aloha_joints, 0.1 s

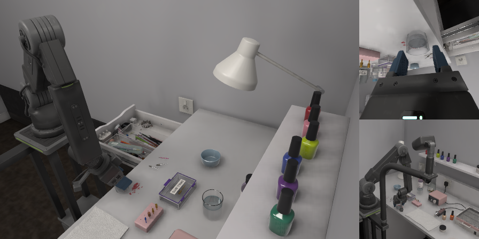R joints 15 43 131 87 30 -168, 277 17 48, 19 46 -86, -93 38 0, 57. Camera 808 -392 670, -48 69 -54, 84 54 -5
[0.262, 0.742, 2.291, 1.513, 0.523, -2.928, 0.61]

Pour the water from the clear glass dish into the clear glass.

[0.256, 0.755, 2.286, 1.534, 0.522, -2.944, 0.61]
